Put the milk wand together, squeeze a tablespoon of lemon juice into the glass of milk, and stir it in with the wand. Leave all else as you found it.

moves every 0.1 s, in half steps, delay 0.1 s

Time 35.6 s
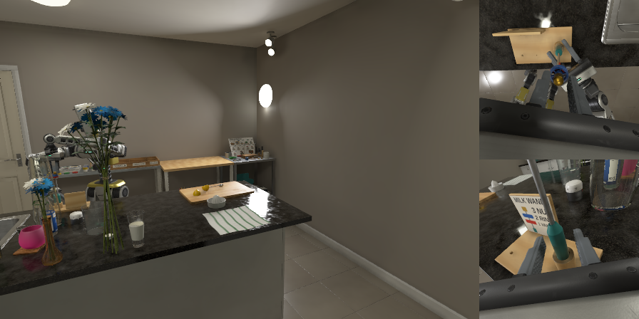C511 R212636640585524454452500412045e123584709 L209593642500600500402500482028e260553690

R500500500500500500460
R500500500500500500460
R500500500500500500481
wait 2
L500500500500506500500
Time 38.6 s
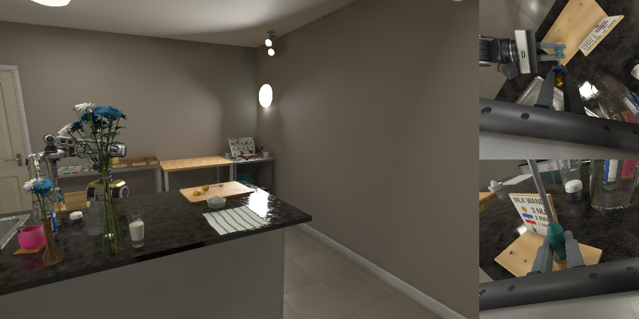C511 R212636640585524454452500412019e123584709 L209593641500600500577500437015e260557689

hold
L500500500
L500500500500500500510
L500500500500500500509
hold
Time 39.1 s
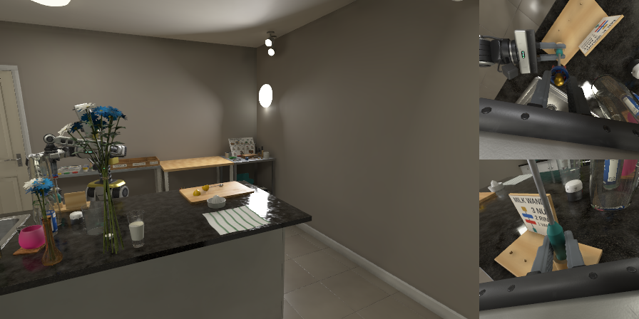C511 R212636640585524454452500412019e123584709 L209593641500600500577500437024e260557689

hold
L500500500500476500500
L500500500500434500500
L500500500500406500500
L500500500500398500500
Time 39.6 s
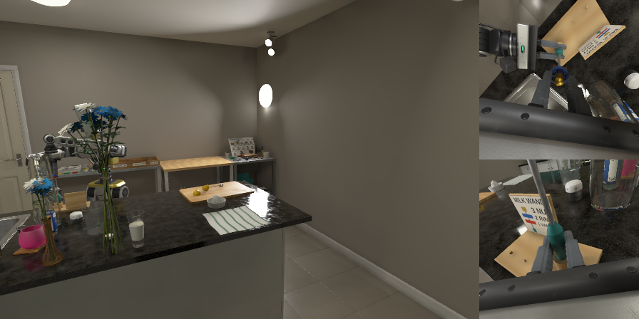C511 R212636640585524454452500412019e123584709 L209593641500600500594500465024e260557689

L500500500500398500500
L500500500500396500500
L500500500500396500500
L500500500500396500500
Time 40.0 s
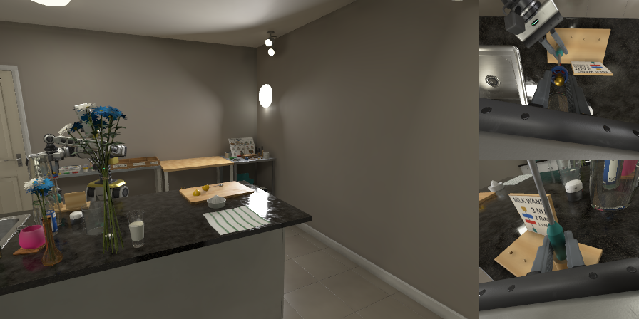C511 R212636640585524454452500412019e123584709 L209593641500600500591500541024e260556689

L500500500500396500500
L500500500500398500500e503492503
L500498500500398500500
L500498500500396500500
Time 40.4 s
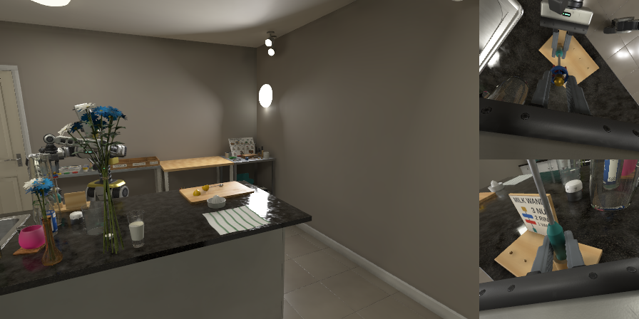C511 R212636640585524454452500412019e123584709 L209593642500600500544500590024e260556689

L500500500500396500500
L500502500500396500500
L500500500500396500500
L500500500500396500500
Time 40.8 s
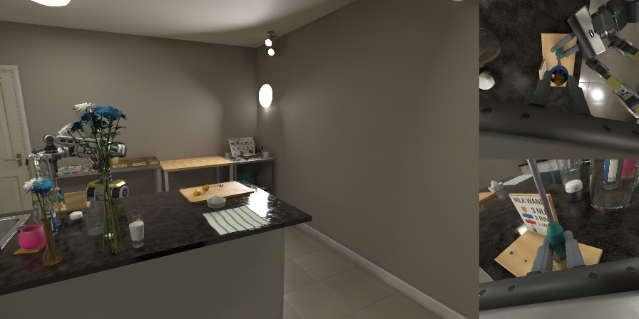C511 R212636640585524454452500412019e123584709 L209593642500600500459500591024e260554690

L500500500500396500500
L500500500500398500500
L500500500500398500500
L500500500500396500500
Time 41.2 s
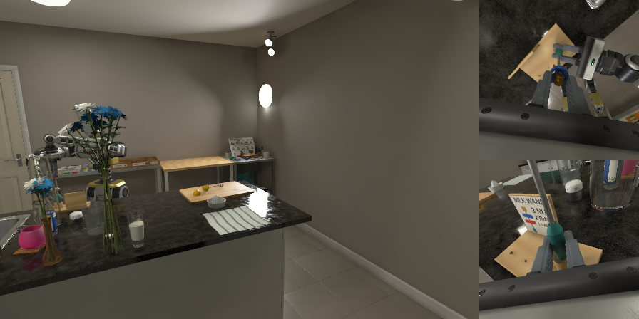C511 R212636640585524454452500412019e123584709 L209593642500600500410500544024e260554690

L500500500500396500500e501488504
L500500500500396500500
L500500500500396500500
L500500500500398500500
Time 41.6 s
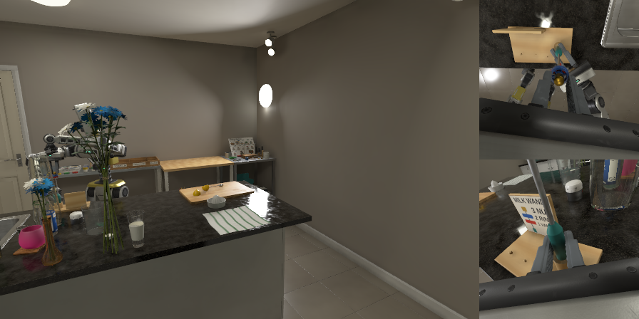C511 R212636640585524454452500412019e123584709 L209593641500600500409500458024e260552691

L500500500500398500500
L500500500500396500500
L500500500501396501500
L500500500501396501500
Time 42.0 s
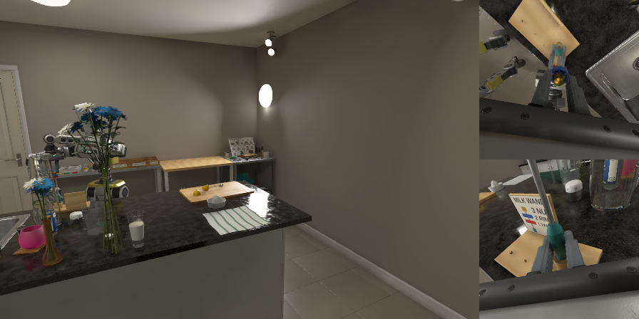C511 R212636640585524454452500412019e123584709 L209593641500600499456499410024e260551691

L500500500501396499500
L500498500501398499500
L500500500500420500500
L500500500500462500500
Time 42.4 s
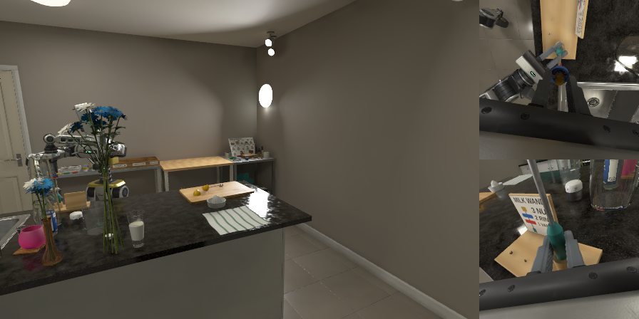C511 R212636640585524454452500412019e123584709 L209593641500600500539500408024e260549692

L501500501500490500500
hold
hold
L500500500500502500476
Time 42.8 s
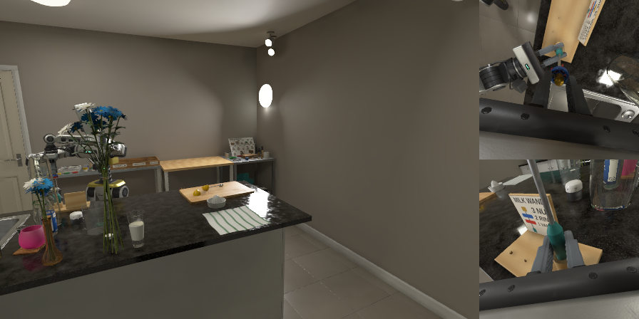C511 R212636640585524454452500412019e123584709 L209593642500600500549500413024e260549692

hold
hold
hold
L500500500500524500500
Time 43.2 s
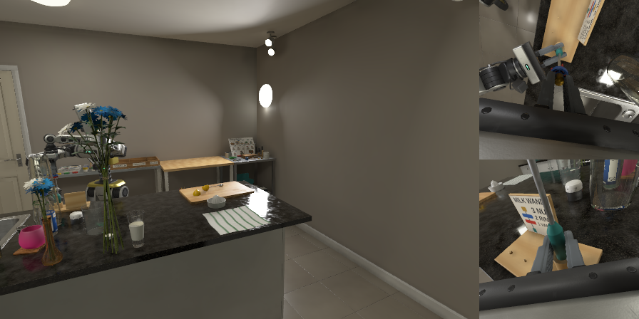C511 R212636640585524454452500412019e123584709 L209593642500600500548500412015e260549692

L500500500500564500500
L500500500500592500500
L500500500500602500500
L500500500500604500500
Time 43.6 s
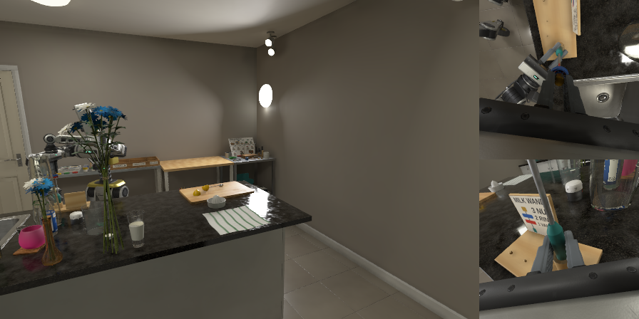C511 R212636640585524454452500412019e123584709 L209593642500600500489500401015e260550691

L500500500500604500500
L500500500500604500500
L500500500499604501500
L500500500499604501500
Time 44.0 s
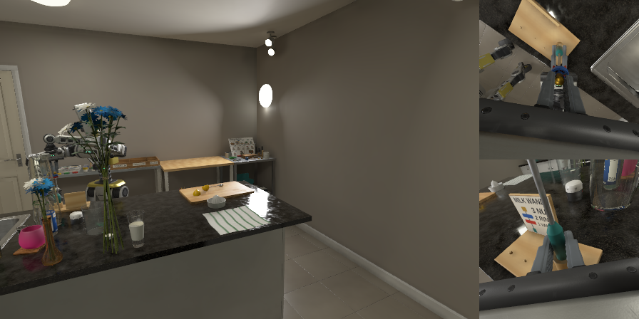C511 R212636640585524454452500412019e123584709 L209593642500600500421500438015e260552690

L499500499500604500500
L499500499500604500500
L500500500499602501500
L500500500499602501500
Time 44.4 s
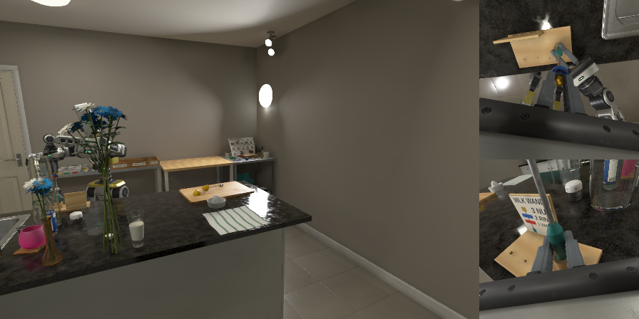C511 R212636640585524454452500412019e123584709 L209593642500600500401500512015e260553690

L500500500500604500500
L500502500500604500500
L500502500501604501500
L500502500501604501500
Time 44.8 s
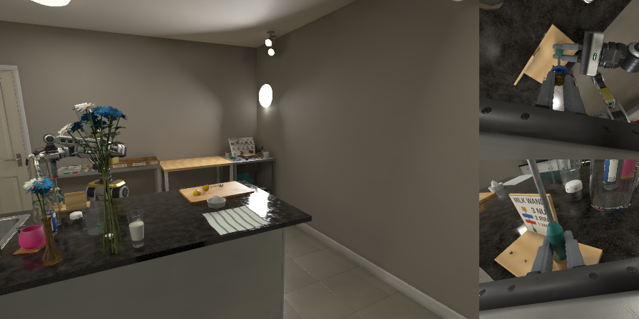C511 R212636640585524454452500412019e123584709 L209593641500600500438500579015e260555690

L500502500500604500500
L500502500500604500500e501498501
L500502500500602500500
L500502500500602500500
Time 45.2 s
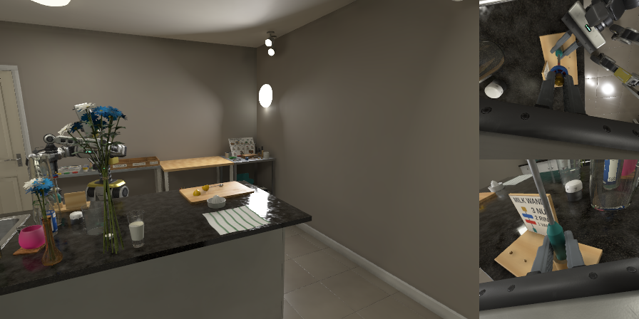C511 R212636640585524454452500412019e123584709 L209593642500600500502500600015e260555690

L500502500500604500500
L500502500500604500500
L500502500501604501500
L499502499501604501500
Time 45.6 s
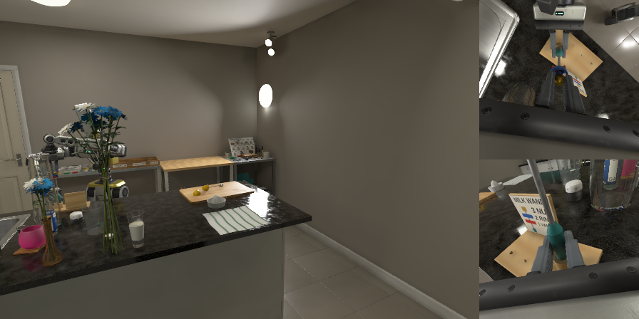C511 R212636640585524454452500412019e123584709 L209593642500600500579500562015e260556689

L499502499499604501500
L500502500499604501500
L500502500500604500500
L500502500500604500500
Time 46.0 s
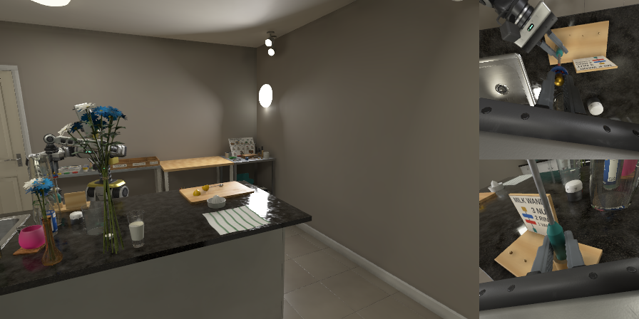C511 R212636640585524454452500412019e123584709 L209593642500600500600500497015e260557689

L500502500500604500500
L500502500500580500500
L499502499500538500500
hold
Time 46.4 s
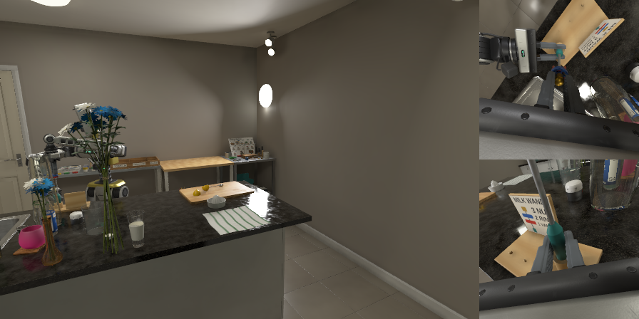C511 R212636640585524454452500412019e123584709 L209593642500600500577500437015e260557689

hold
hold
L500502500499498501510
hold
L500502500500500500500
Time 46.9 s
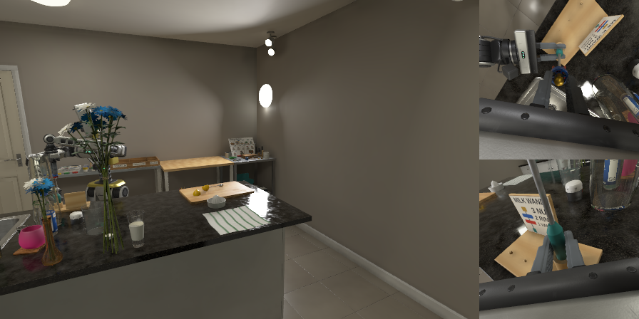C511 R212636640585524454452500412019e123584709 L209594642500600499577500437025e260558689

hold
L500498500500476500500
L500498500500434500500
L500500500500406500500
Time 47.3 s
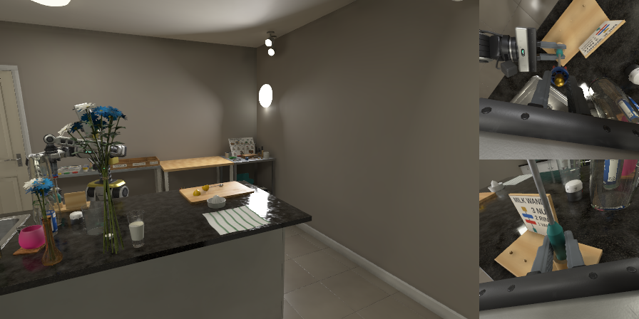C511 R212636640585524454452500412019e123584709 L209593642500600500585500448025e260557689

L500500500500398500500
L500500500500396500500
L500500500500396500500
L500500500500396500500
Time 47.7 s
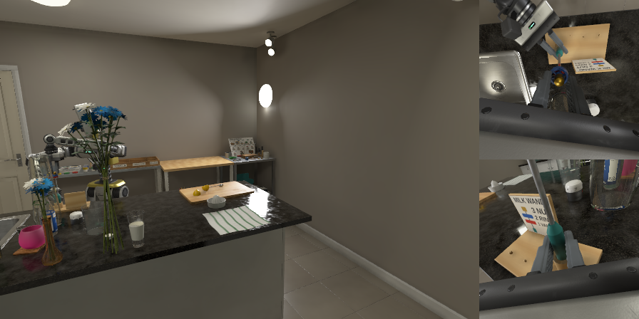C511 R212636640585524454452500412019e123584709 L209594642500600500597500522025e260557689

L500500500500396500500
L500500500500398500500e500490503
L500500500500398500500
L500498500500396500500
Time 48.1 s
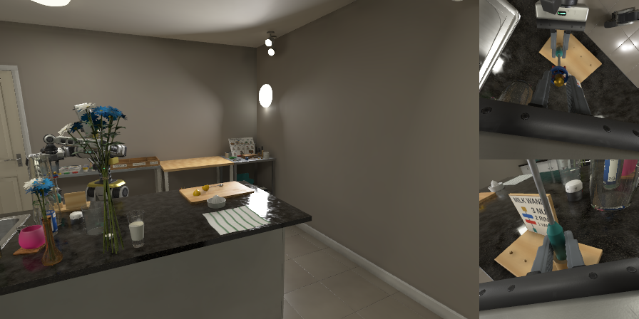C511 R212636640585524454452500412019e123584709 L209593642500600500545500589025e260555689

L500500500500396500500
L500500500500396500500
L500500500500396500500
L500500500500396500500
